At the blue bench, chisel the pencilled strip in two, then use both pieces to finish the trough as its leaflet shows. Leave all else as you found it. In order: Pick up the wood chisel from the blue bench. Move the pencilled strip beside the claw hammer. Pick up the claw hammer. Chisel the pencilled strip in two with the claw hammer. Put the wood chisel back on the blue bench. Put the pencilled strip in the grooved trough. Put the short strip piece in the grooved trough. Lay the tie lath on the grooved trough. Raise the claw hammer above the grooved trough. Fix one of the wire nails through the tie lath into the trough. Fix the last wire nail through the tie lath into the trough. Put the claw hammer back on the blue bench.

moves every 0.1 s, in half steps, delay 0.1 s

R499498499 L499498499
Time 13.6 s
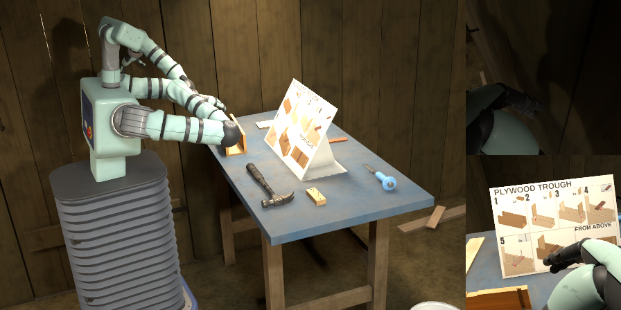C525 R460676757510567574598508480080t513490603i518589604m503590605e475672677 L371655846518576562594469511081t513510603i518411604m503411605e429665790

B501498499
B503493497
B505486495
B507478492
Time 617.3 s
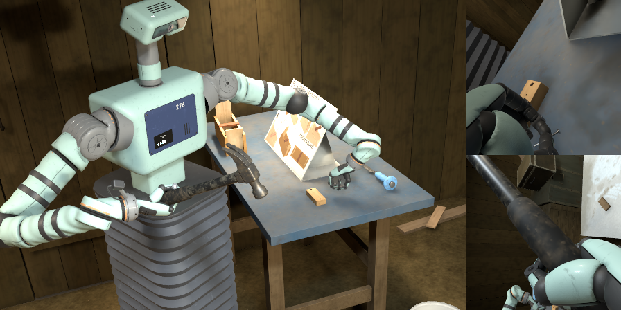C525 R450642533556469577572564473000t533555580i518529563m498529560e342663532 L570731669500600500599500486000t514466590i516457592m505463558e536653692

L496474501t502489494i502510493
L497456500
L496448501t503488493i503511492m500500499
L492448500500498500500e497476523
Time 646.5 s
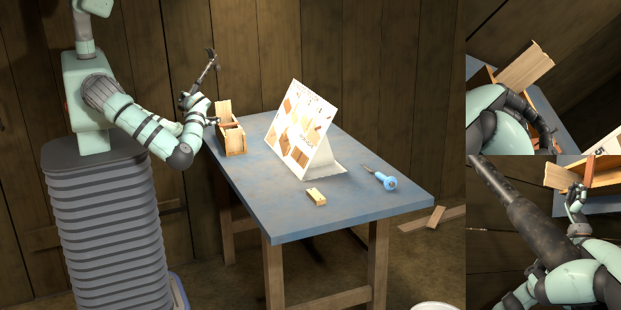C525 R426660751423478560529571565000t533555580i518529563m498528560e437672637 L465708801598490480479488403000t515465590i516457591m506462555e357685814

R491590508472502511500e491514514
R496590499473502509500
R497554497486502503500 L499496499
R499514499
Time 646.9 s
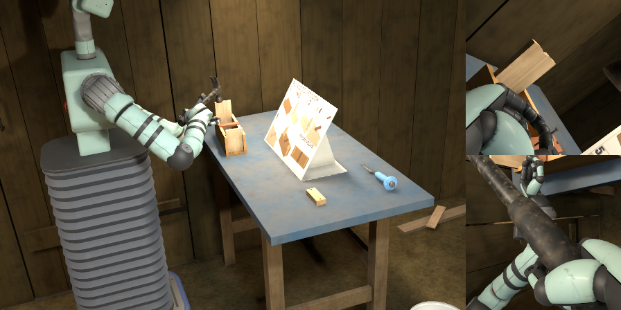C525 R425680754425483564520586546000t533555580i518529563m498528560e437674642 L465708800598490480479488403000t515465590i516457591m506462555e356685814

hold
R496494499507500493500
R497494497509500494500
R499494499
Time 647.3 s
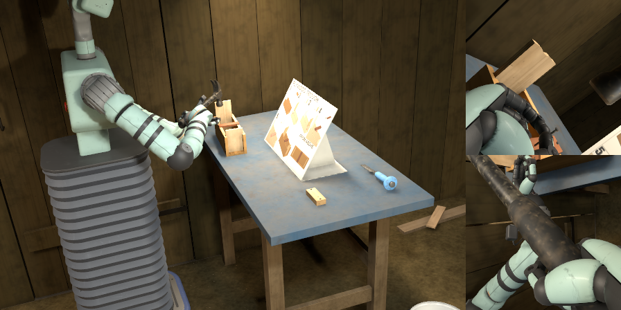C525 R425681754425483565520587545000t533555580i518529563m498528560e437674642 L465708801598490480479488403000t515465590i516457591m506462555e356685814

hold
hold
R496494499509500494500
L499496496
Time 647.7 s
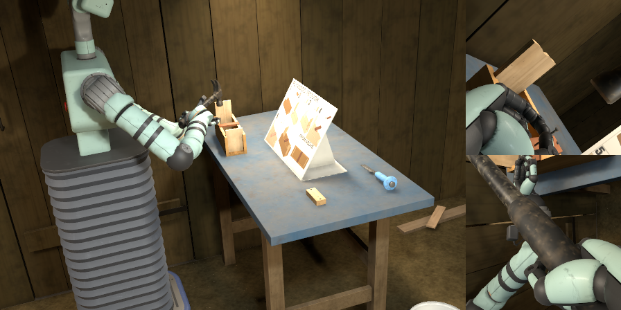C525 R425681754426483564520587546000t533555580i518529563m498528560e437674642 L465708801598490480479488403000t515465590i516457591m506462555e356685814

hold
hold
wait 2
L499500499
L496502499
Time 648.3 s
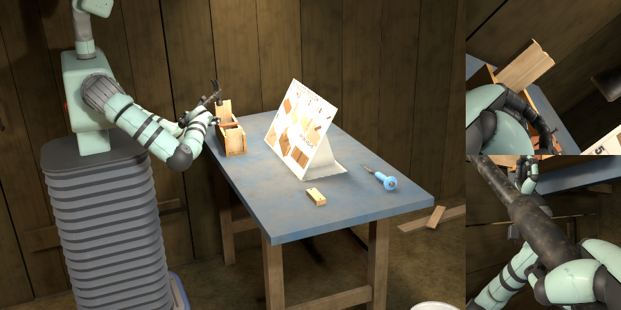C525 R425681754426482564520586547000t533555580i518529563m498528560e436674642 L465708800598490480479488403000t515465590i516457591m506462555e357686814

L496500499
L497498500499500499500
hold
hold
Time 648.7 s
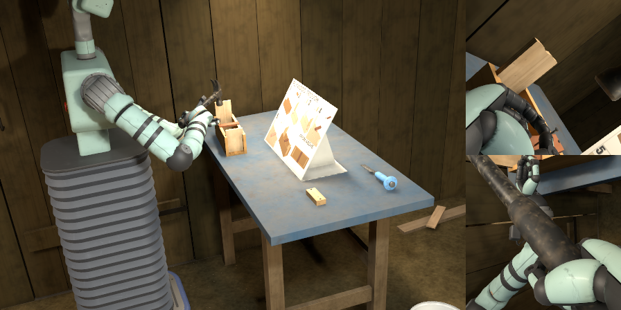C525 R425681754426482564520586547000t533555580i518529563m498528560e436674642 L465708801598490480479488403000t515465590i516457591m506462555e357686813

L497498497501500501500
L497500497
L497500497
hold
hold
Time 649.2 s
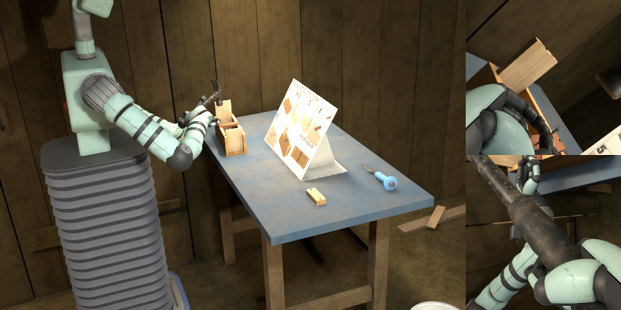C525 R425681754426482564520586547000t533555580i518529563m498528560e436674642 L465709800598491480479488403000t515465590i516457591m506462555e357686813

hold
R499432499527500485500
R497370497547498477500
R494348497556498471500
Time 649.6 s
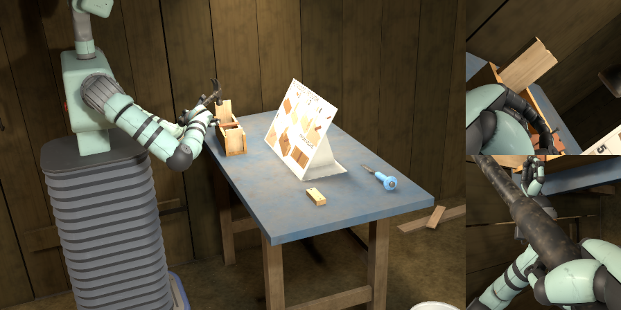C525 R425676754425480563521583551000t534555580i518530563m498528560e437674641 L465709800598491480479488403000t515465590i516457591m506462555e357686813

R494352497557498473500
R496350499557500475500
R496384499546500481500
R497554497493500507500e480518491
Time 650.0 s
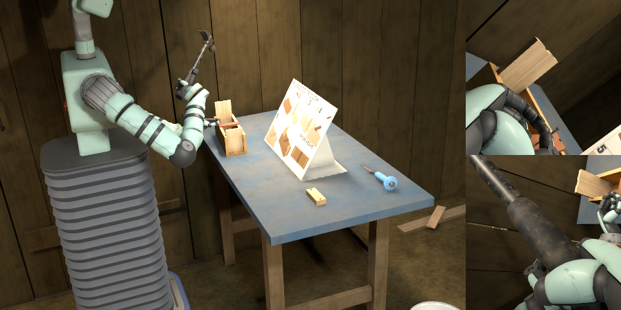C525 R425643753420472554533554577000t533555580i518529563m498528560e440671644 L465709800598491480479488403000t515465590i516457591m506462555e357686813

R497734497434500536500e461532465
R496818496404500551500e465532487
R496786493412500544500e484522521
R496554496483500503500e500502503
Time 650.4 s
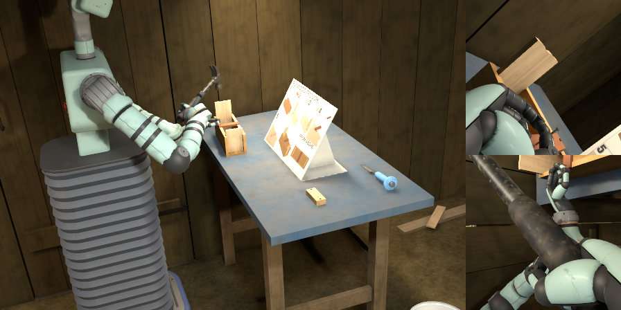C525 R425681753426476563517584552000t533555580i518529562m498529560e434677642 L465709800598491480479488403000t515465590i516457591m506462555e357686813

R496334499549502467500e513484479
R494338497547500468500e514482486
R496432496e504494499
R497488497509500494500e496504501
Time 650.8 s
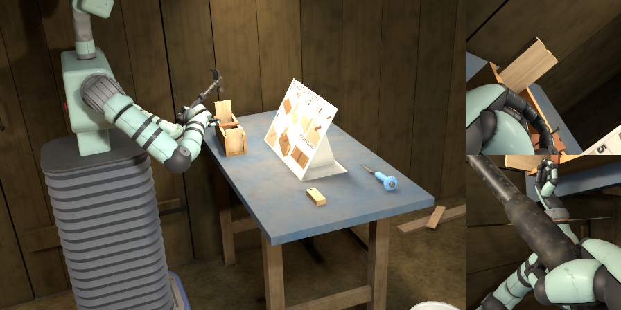C525 R425672753425476562522579557000t532555580i518529562m498529560e435675640 L465709800598491480479488403000t515465590i516456591m506463555e356686813

R500496500506500497500e497504503
Re497504503
hold
R496482499510500493500
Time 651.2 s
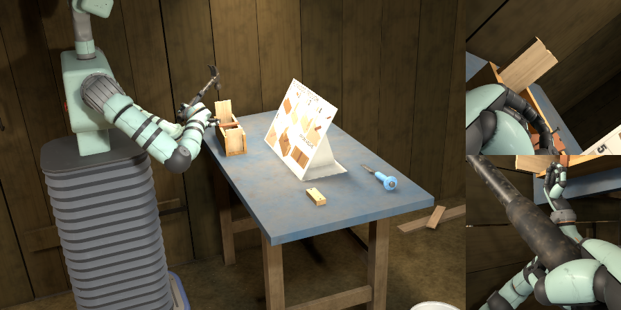C525 R425672753425475562522578558000t533555580i518529562m498529560e435675640 L465709800598491480479488403000t515465590i516456591m506463555e356686813

R497422500529500483500
R499358501550500471500
R499330501560500464500e514492528
R497362500551500470500e511496531
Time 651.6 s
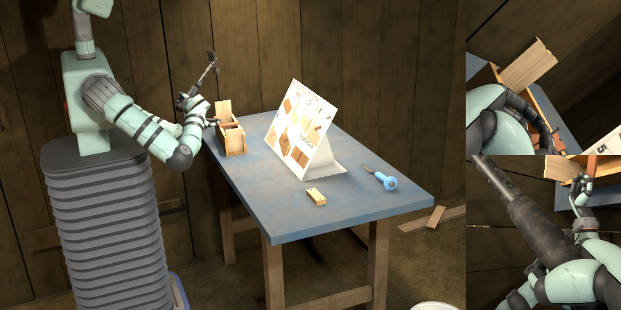C525 R425656753423472557528566570000t533555580i518529562m498529560e437674641 L465709800598491480479488403000t515465590i516456591m506463555e356686813

R496538499496500501500e486514497
R497730497437500536500e464530468
R499820496407502551500e466530488
R497786494412500544500e484520524
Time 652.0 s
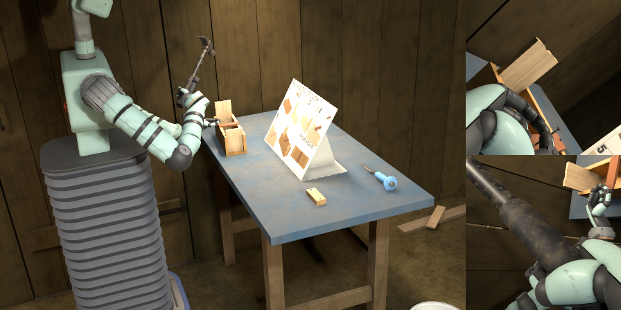C525 R425664753424473558526569567000t532555580i517529562m498529559e435676641 L465709800598491480479488403000t515465590i516456591m506463555e357686813

R496554496482500504500e500502506
R494336497549500467500e512484478 Li501504498
R494336497549500467500e513484485
R494430497e503496497
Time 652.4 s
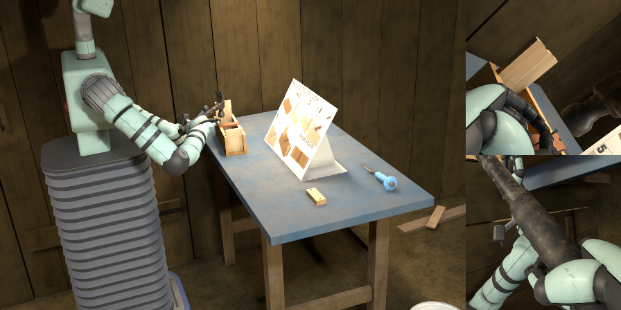C525 R425682753427476564517584551000t534555580i518529563m499528561e434677641 L465709800598491480479488403000t515466590i516456591m506462555e356686813

Re496504501
R500496500
Li500503499
Lt500499500i500501500
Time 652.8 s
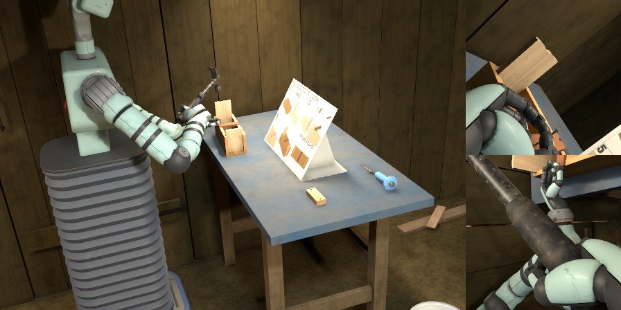C525 R425673753425475562522579558000t533555580i518529562m498529560e435676640 L465709800598491480479488403000t515466590i516456592m506462555e357686813

Lt500501500i500499500
Li500498500
Lt500503500i500497500
Lt500503500i500497500
